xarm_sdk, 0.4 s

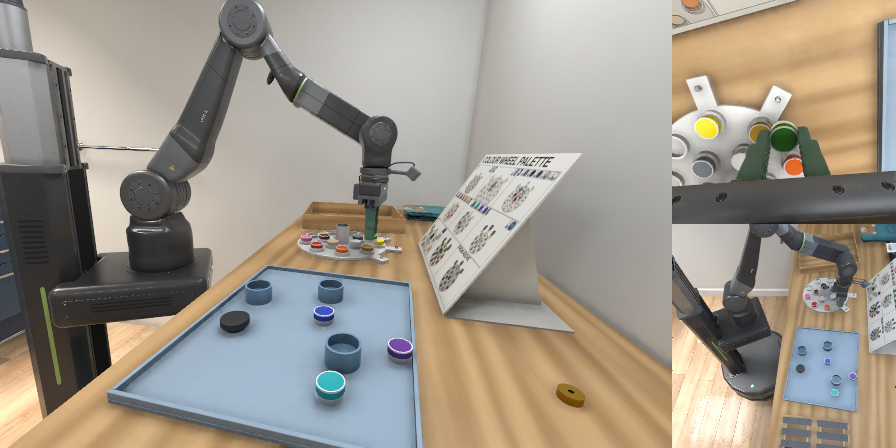R 540 -211 71, 0 -1 -100, -60 -80 0, 29. Camera 227 -847 249, 32 92 -22, 95 -32 5
arm.set_servo_cartesian([539.8, -211.3, 70.7, 179.9, -0.3, -36.6])
arm.set_gripper_position(222)

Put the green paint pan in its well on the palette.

arm.set_servo_cartesian([587.7, -118.7, 70.8, 179.9, -0.3, -36.1])
arm.set_gripper_position(0)
